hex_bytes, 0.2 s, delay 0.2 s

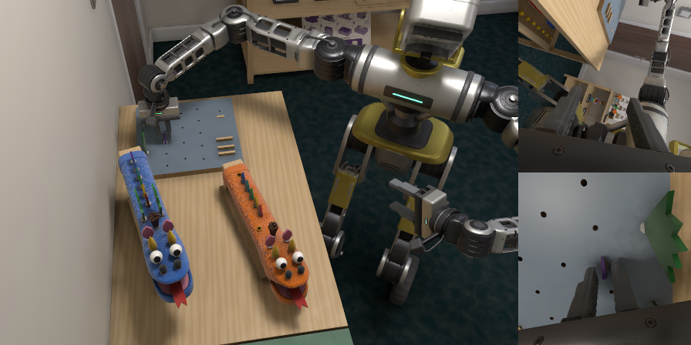R -277 1052 1056, 0 100 0, -99 0 -17, 18. L 322 904 712, -56 31 77, -17 -95 25, 56. Base. Camera 1107, 0 76 65, 100 -1 0

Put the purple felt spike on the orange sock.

800809807800800800D618008008008008008007DC800800800
